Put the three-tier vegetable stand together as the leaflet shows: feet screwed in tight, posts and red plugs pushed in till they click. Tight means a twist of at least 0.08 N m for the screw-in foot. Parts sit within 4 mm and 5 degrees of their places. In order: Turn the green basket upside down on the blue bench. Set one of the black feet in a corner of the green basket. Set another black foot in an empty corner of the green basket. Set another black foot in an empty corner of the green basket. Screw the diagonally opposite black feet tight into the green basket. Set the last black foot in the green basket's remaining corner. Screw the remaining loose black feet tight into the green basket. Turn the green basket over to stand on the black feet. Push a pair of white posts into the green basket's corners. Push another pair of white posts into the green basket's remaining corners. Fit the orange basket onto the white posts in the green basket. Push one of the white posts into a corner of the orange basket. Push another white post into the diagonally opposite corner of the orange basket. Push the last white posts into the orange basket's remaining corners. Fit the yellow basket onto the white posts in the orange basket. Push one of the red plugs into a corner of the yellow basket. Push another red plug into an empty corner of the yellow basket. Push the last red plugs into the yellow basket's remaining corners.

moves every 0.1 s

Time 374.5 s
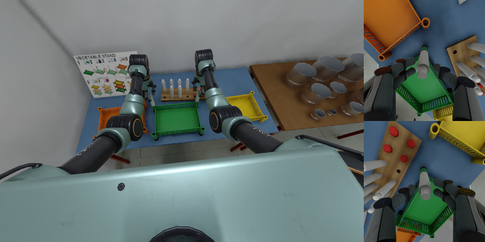C563 R525652382502600498561497421036t500473645i512526646m488526646e539601305 L449652373499600497545503589035t500527645i512474647m488474647e449600295

R499477499 L500472499
R495468499500499500500 L502461499500501500500
R489467499 L506459501500502500500i500499500
R476473500501498501500 L521471510501504500500
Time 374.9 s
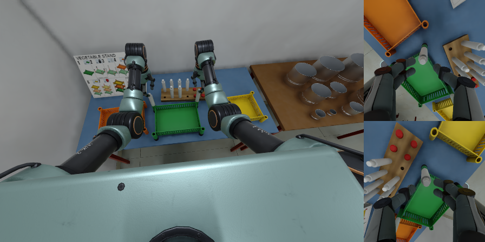C563 R523641382502600498562497422036t500473645i512526646m488526646e537599307 L450638374499600497547503588035t500527645i512474647m488474647e450597297

R466483501502497502500 L535489518502506500500
R469491501 L535498518502505500500
R479494501501498501500 L525499512502503499500
R489496500 L513499505
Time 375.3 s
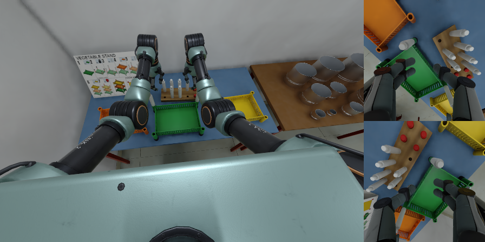C563 R510636383500600500565500424036t500473645i512526646m488526646e530594307 L464635381500600500553500585036t500527645i512474647m488474647e456588302

hold
L500499498500500500500
L500499498
hold
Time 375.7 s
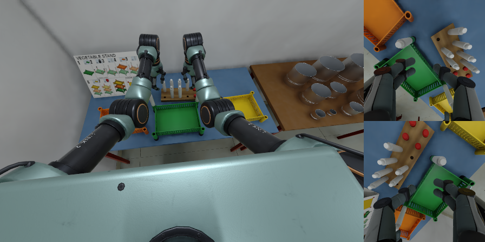C563 R509635383500600500565500424036t500473645i512526646m488526646e530594308 L465636382500600500553500585036t500527645i512474647m488474647e456587303

hold
hold
B503500500
R500499498 B512498500
